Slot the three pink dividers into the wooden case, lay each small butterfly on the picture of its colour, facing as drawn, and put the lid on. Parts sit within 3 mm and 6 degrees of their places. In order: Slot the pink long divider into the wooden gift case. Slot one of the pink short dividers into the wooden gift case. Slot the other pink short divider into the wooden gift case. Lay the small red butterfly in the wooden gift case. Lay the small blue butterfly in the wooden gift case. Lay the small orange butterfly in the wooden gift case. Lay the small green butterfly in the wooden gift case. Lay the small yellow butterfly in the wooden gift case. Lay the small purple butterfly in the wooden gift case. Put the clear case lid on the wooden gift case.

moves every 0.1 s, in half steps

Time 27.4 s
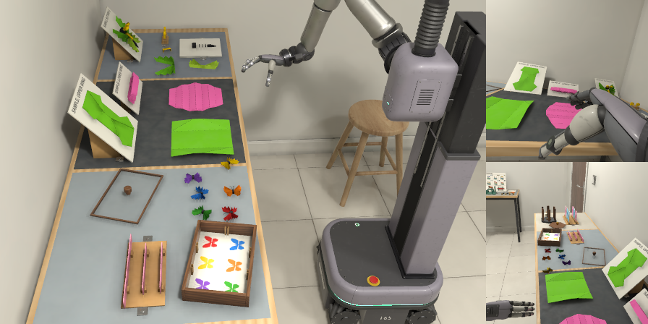C539 R517716645448563443415461535081t513490603i518589604m503590605r489590602e581632645

R501498498
hold
Ri501500500r500491501
Rm501500500r500464495
Ri502500500m502500500r502447473
Rr502457456
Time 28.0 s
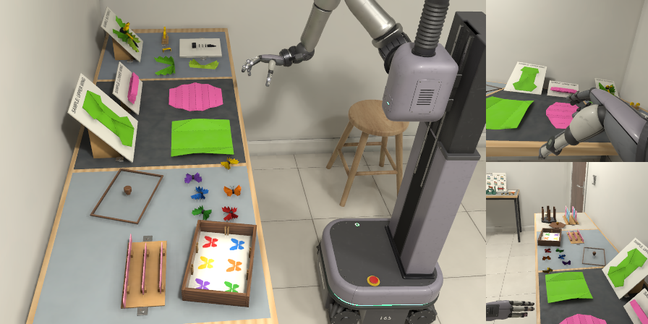C539 R517716645448563442414462535081t513490603i519589604m504590605r489553596e581632645

Rr502481464
Rr501496481
hold
Rr500500495
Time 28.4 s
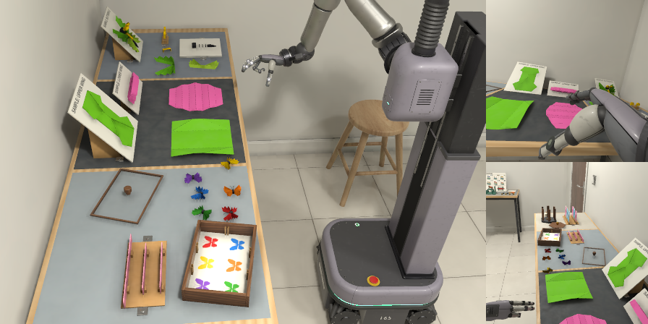C539 R517716645448563442415462535081t513489603i520589604m505590605r492533559e581632645

B501502501
B504505504
B509511508
B514517512
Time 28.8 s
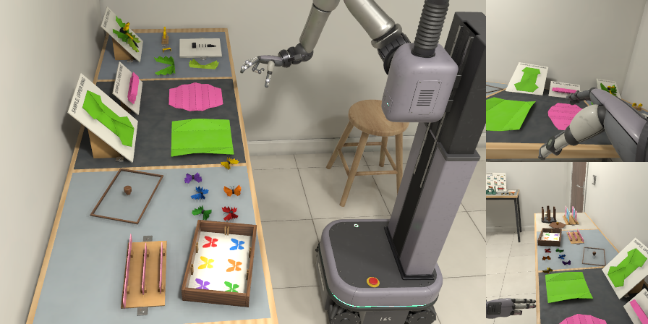C539 R515716641449563442414461534081t513489603i520589604m505590605r491534555e579632642

B519523516
B523529520
B526534523
B530538527
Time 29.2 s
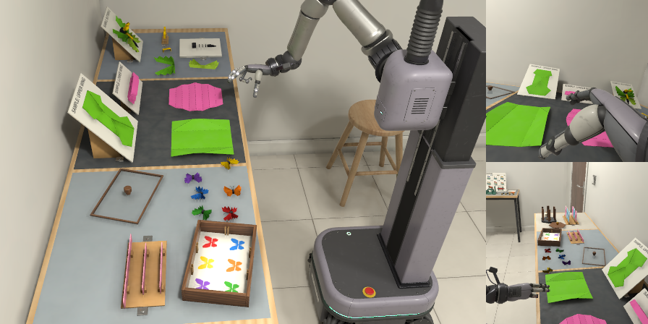C539 R503716621452563439412461529081t513489603i520589604m505590605r491534555e567632626

B533542530
B536546532
B538550534
B540553537
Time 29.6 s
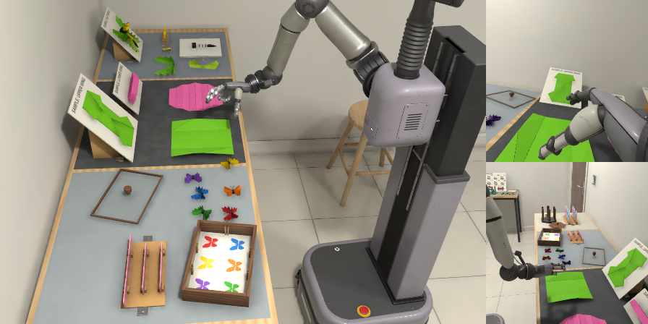C539 R487716588458563435410462521081t513489603i520589604m505590605r491534555e550632598

B542556539
B544557540
B545558540
B545559541
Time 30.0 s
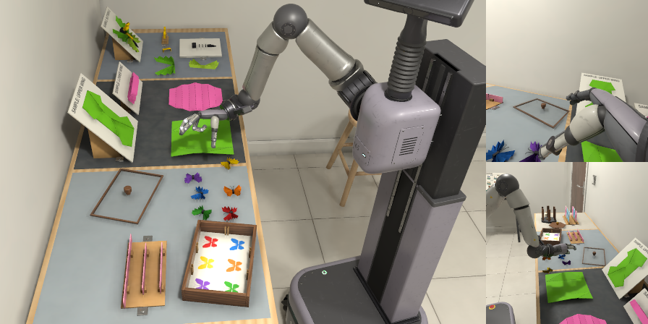C539 R471716543466563430408462510081t513489603i520589604m505590605r491534555e533632561

B544559541
B544558540
B543557539
B542555538
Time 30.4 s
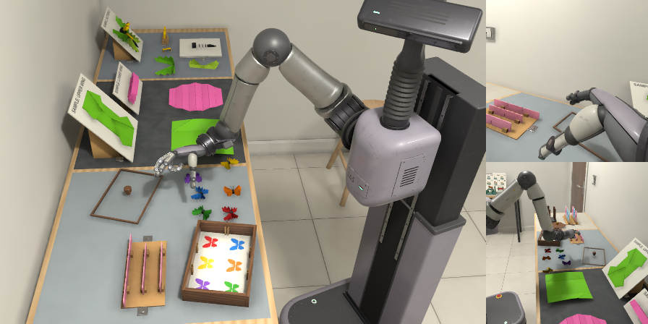C539 R460716496475563427408462499081t513489603i520589604m505590605r491534555e519632522

B540552537
B538549535
B536546532
B533543529
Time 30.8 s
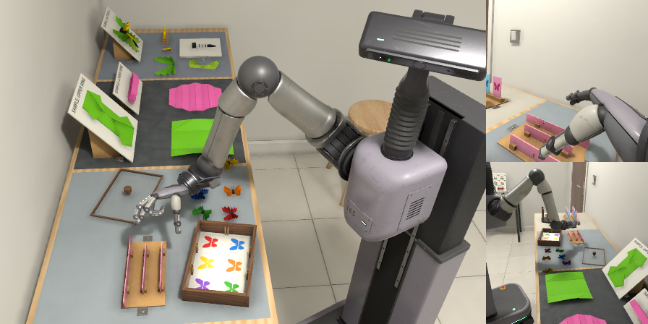C539 R455716455482563425408462489081t513489603i520589604m505590605r491534555e512632486

B529538527
B526533524
B522528520
B518522515
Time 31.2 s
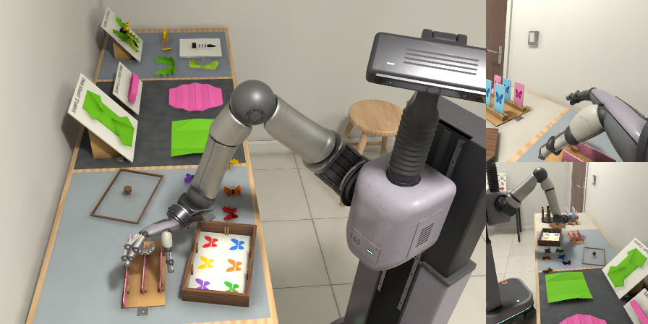C539 R454716426488563424409462483081t513489603i520589604m505590605r491534555e509632462

B513517512
B509511508
B505505504
hold
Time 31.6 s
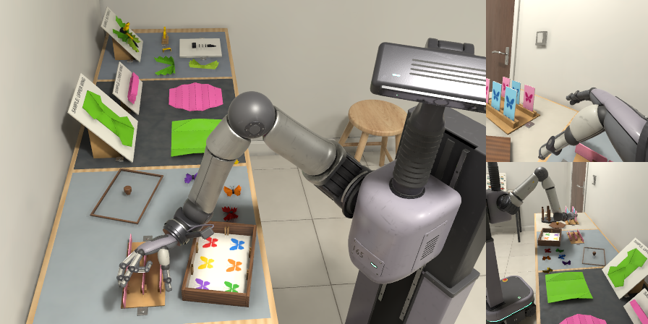C539 R455716416490563423410461480081t513489603i520589604m505590605r491534555e508632453

hold
hold
hold
hold
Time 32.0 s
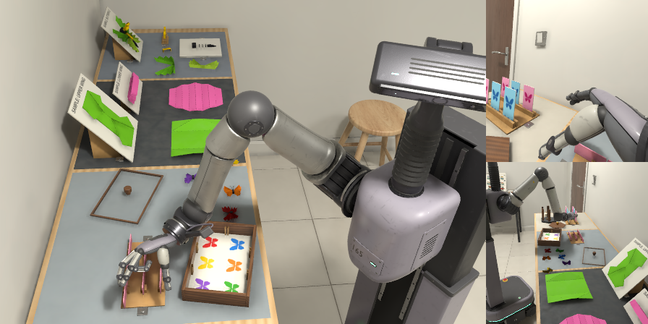C539 R455716416490563423410462480081t513489603i520589604m505590605r491534555e508632453

hold
hold
R495500510511504501500t500505501i500492501m500494500
R487500519524510503500t500512501i500485501m500488500
R481502527535514504500t500512501i500487500m500488500
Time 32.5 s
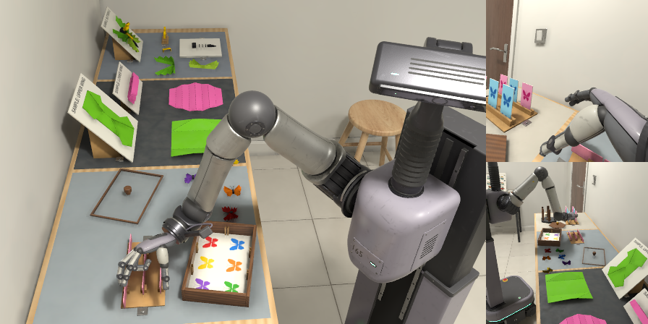C539 R453717418488567427410462480075t513495604i520580606m505584605r491534555e509631452

R481502527539516505500t500512500i500489500m500488500
R479504529541516504500t500512500i500488500m500488500
R476504532541516504500t500512500i500488500m500488500
R472504538541518504500t500512500i500488500m500488500
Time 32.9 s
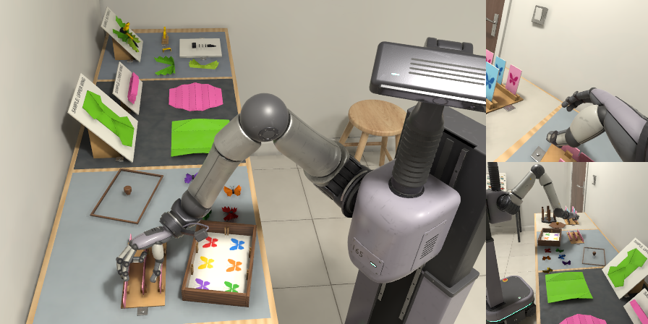C539 R449718424480582446409464480044t513510605i520565605m505568605r491534555e514628444

R467506543540520503500t500511500i500488500m500488500
R462508549540522501500t500510500i500495500m500488500
R459510552539522499500t500509500i500495500m500495500
R457510552539522497500t500504500i500497500m500496500
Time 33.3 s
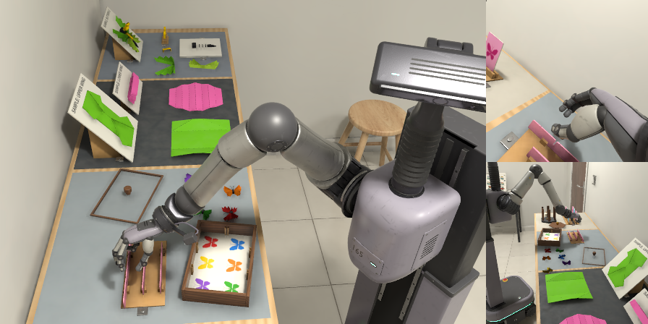C539 R443720432475592469407468483020t513522605i520555605m505555606r491534555e517629438

R459510550538522495500t500502500i500499500m500499500
R465508544536520494500t501507498i500496499m500494498r500500499
R471506536532516495500t500502500i500499500m500499500r501500500
R482502524522512498500t500506498i500496499m500497499r500500499
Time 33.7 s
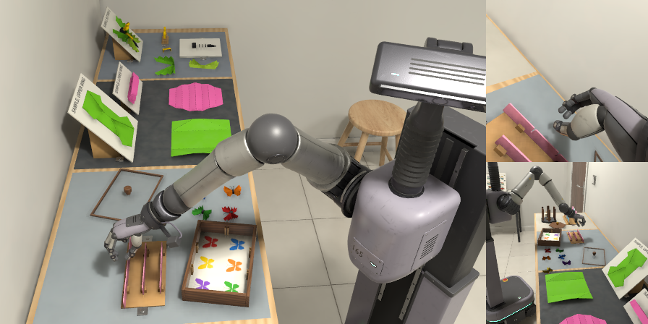C539 R436722441476597492404475488011t513527604i520552605m505551605r492534555e517632433

Rt499498501i500501501m500501501r500500501
Ri500501500
hold
Rt500499500m500501500
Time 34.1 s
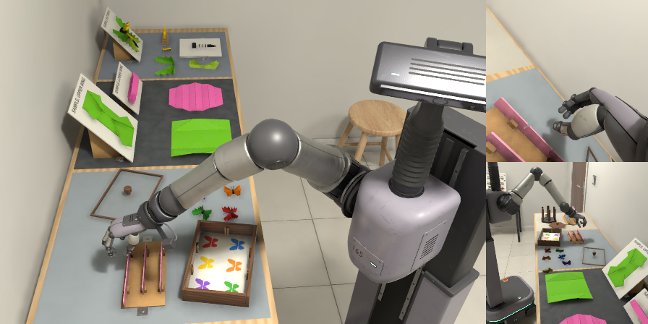C539 R435722443476597498404476490014t512526605i520552605m505553605r492534556e517633431

hold
hold
hold
R504498499
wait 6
R507524504
R512548511
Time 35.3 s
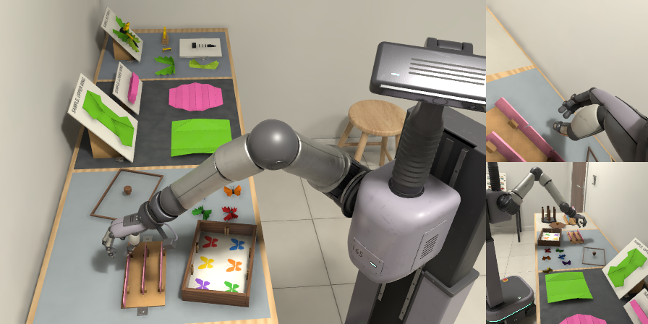C539 R435723443476597497404475490014t512526604i520552605m505553605r492534556e517634431

R515568514500502500500e474554470
R512568513e473556473
R511562509e476552476
R507550504e480544483
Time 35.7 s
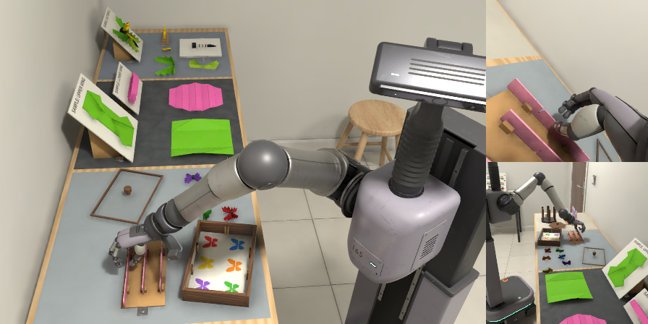C539 R437735445476597498403476490014t512526604i520552605m505553605r492534556e513643426

R504532501e486530489
R502516499e493516496
Re498504499
hold
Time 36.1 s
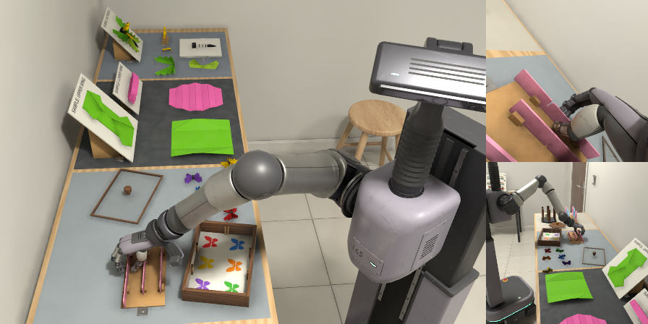C539 R437739446476597498403476491014t512526604i520552605m505553605r492534556e511647425

hold
Rt500504500i500496500m500496500
Rt500505500m500495500
Rt500505500i500495500m500495500
Rt500505500i500495500m500495500
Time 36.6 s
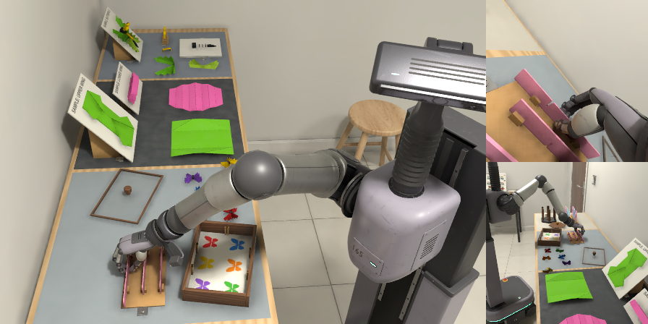C539 R437739446476597498403476491006t512530604i520549605m505548605r492534556e511647425

Rt500505500i500495500m500495500
Rt500505500i500495500m500495500
R502494499t500502500i500497500m500499500
R502472499t502516493i498493496m499493495r500500498
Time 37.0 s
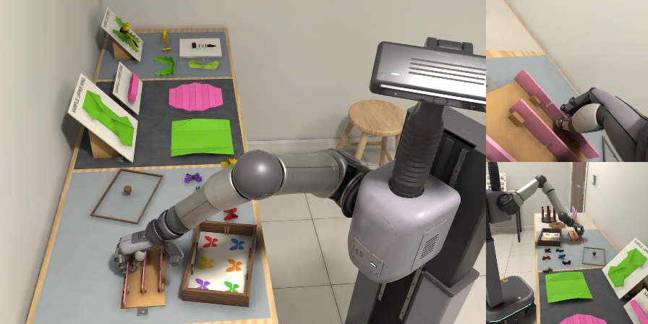C539 R437739446476597498404476491000t512532605i520544606m505545606r492534556e511646425

R502446499t504530483i496486493m499486491
R504412501500498500500t507538473i495481489m498482487r500500497e534430530
R507394502500492500500t506536475e543414546
R516396504500480500500t505534476i495479488m499481487r500500498e540412565
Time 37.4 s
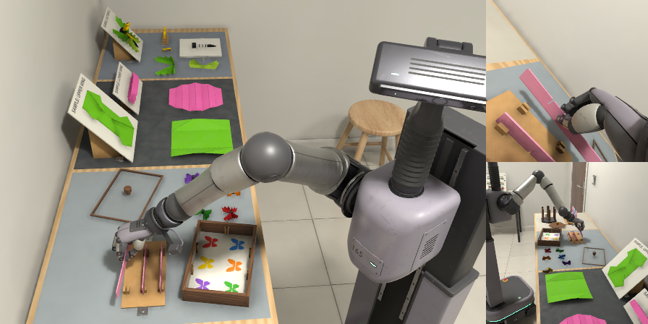C539 R438727446476597497404476489000t514537603i519546606m505544605r492534553e516636429

R525416505500466500500t504533478i495477487r500500498e532420580
R531446505499456498500t502532478r500500498e516442581
R533472505499452498500e503462574
R533490505500452500500t501531479r500500498
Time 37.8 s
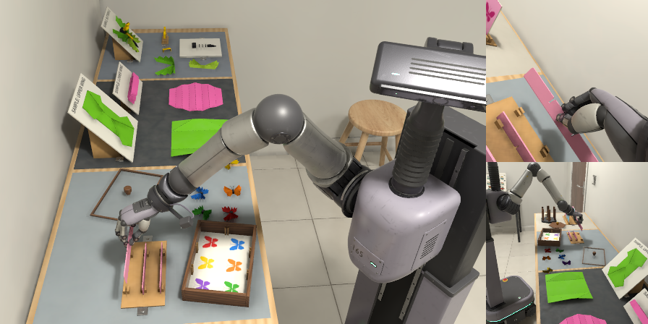C539 R442716446477597492408476468000t516538603i520546606m505544605r492534551e520625442

R535498504500452500500
R535500504500450500500
R535498506500450500500t500531479r500501498
R533498505500450500500
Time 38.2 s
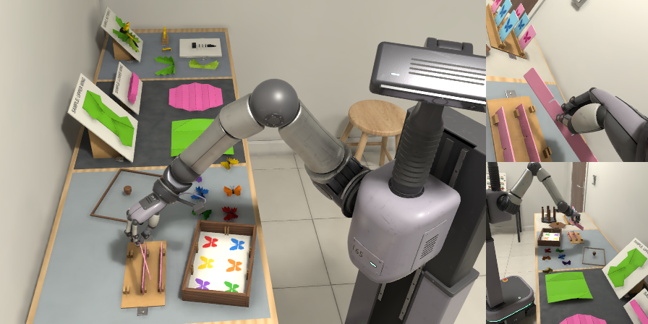C539 R447716447480597486421476443000t516538603i520546606m505544605r492534549e518623451

R533498505500452500500
R533498505500452500500
R533498505500452500500i494476486r500501499
R533500507500452500500
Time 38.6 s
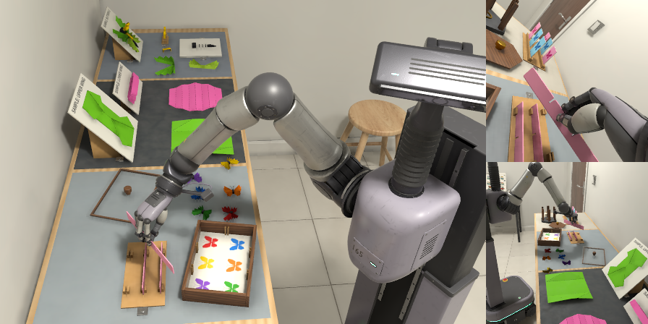C539 R453716448485597481441476423000t516538603i520546606m505544605r492535548e516624457

R533500505499452498500t499531480
R533500505500452500500
R533498505500452500500
R533498505500450500500
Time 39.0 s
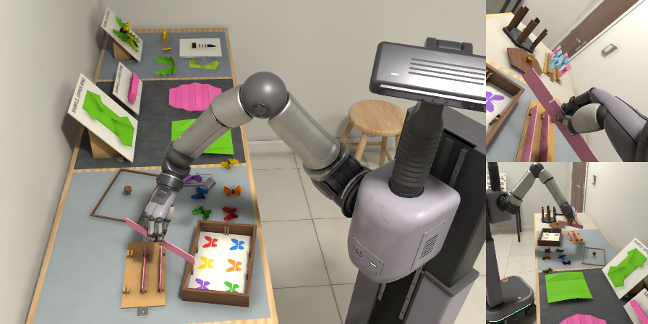C539 R459716449491597477465475410000t515538603i520546606m505544605r492536547e514625460

R532498503500450500500
R532500503500450500500
R532500503500452500500
R533498505500452500500t498531480r500501500
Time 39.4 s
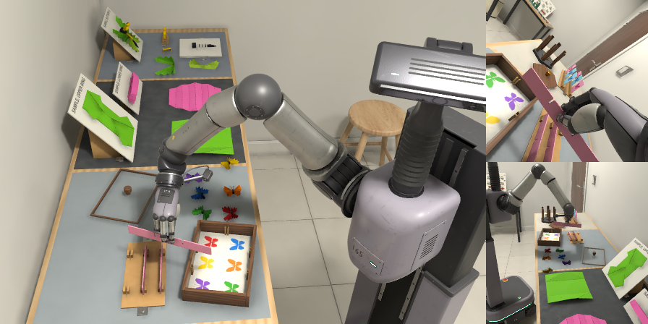C539 R464716450498597475493475403000t515538603i520546606m505544605r492536547e511627461

R533498505502452499500
R532498503502452499500
R532498503500452500500
R532498503499452498500e490510503
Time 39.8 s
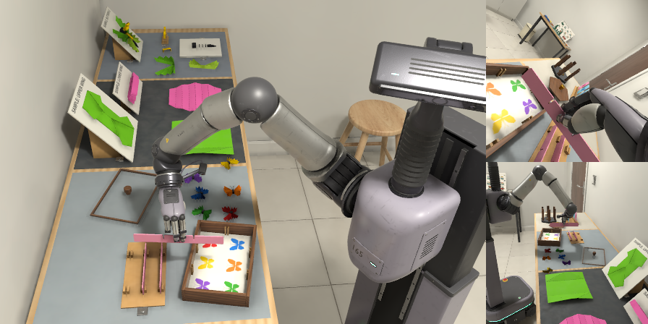C539 R470716451506597476524476406000t515538603i520546606m505544605r492537547e509629461

R532500503499452498500e492508500
R532500503500452500500e493508496
R534498502500450500500e493506492
R534498502500450500500t497530481m498481488
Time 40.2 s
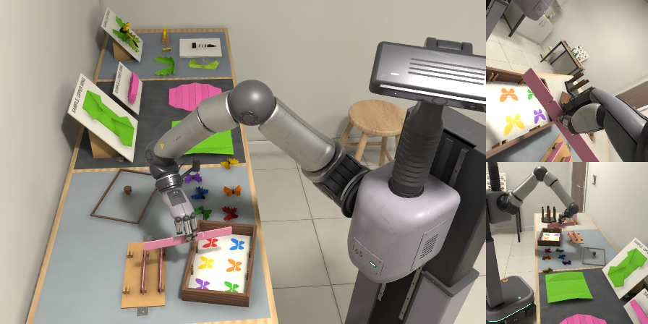C539 R475716451512597478546475415000t515538603i520546606m505544605r492537547e508630460

R532498503500450500500
R532500503500452500500
R532498503500452500500
R534498502500452500500
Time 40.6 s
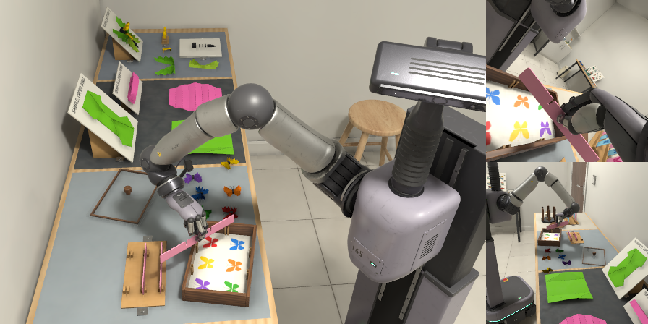C539 R481716452517597482569475432000t514537603i520545605m505544606r492537547e508631458

R534498502500452500500
R534498502500452500500
R534498502502452499500
R534498502502450499500
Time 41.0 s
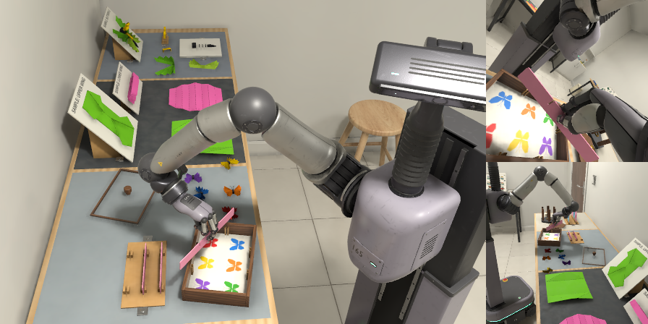C539 R486716453521597488585476454000t514537603i520545605m505544606r492537547e509630454

R534500502500450500500i494478487m498480486e514500456
R534508500500452500500e515506445
R532522501500454500500e512518430
R527548500500462500500e500536423
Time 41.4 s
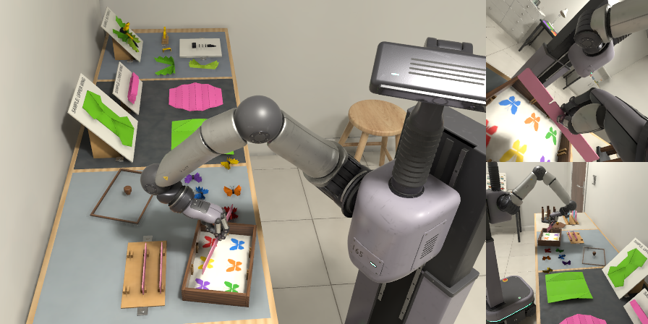C539 R492717454524597495595476480000t513537603i520545605m505544606r492537547e511631445

R519568501500472500500e488554426
R513558500500484500500e486546448
hold
Rt497530481m498480485
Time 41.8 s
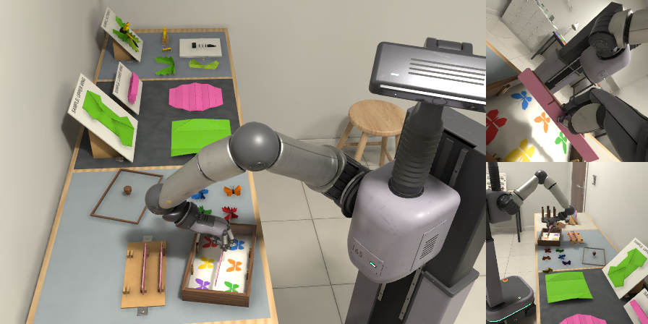C539 R494726454525597498597475492000t513537603i520545605m505544606r492537547e510638435

hold
hold
hold
hold
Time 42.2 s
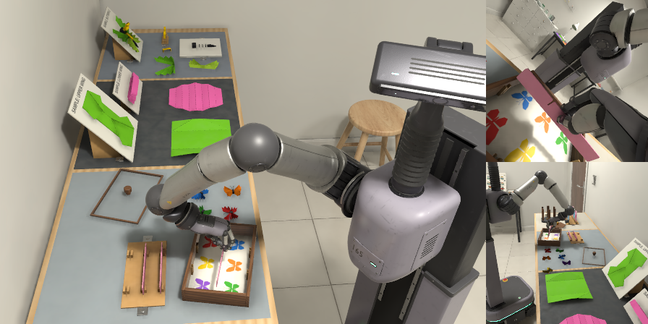C539 R494727454524597498597476492000t513537603i520545605m505544605r492537547e510638435

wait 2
R496508501503498495500
R493514504504496493500
R493518504504496493500
R496512501
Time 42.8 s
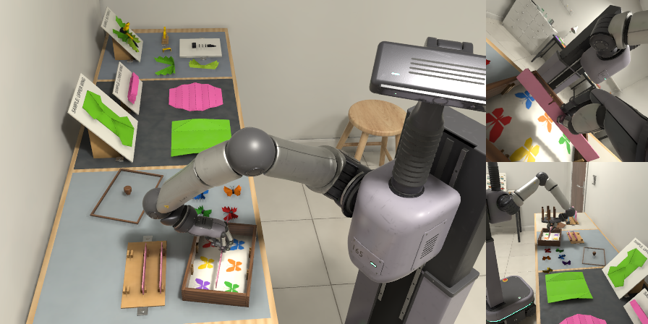C539 R493729455527596500596473494000t513537603i520545605m505544605r492537547e508641435

R501506496
hold
R502500493
hold
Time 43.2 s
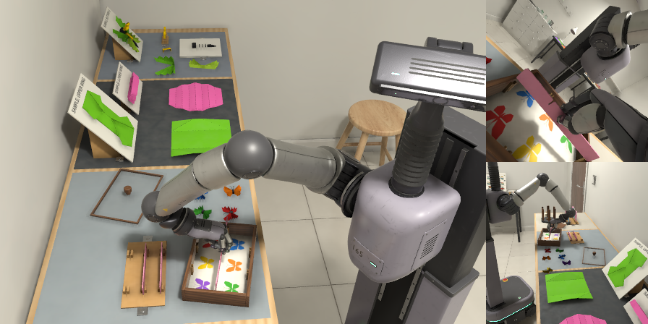C539 R493730454528596500596472494000t513537603i520545605m505544605r492537547e507642435

R501500498498500501500
R502502499496500501500
R502504499494500502500
R502506499494500500500e498506499
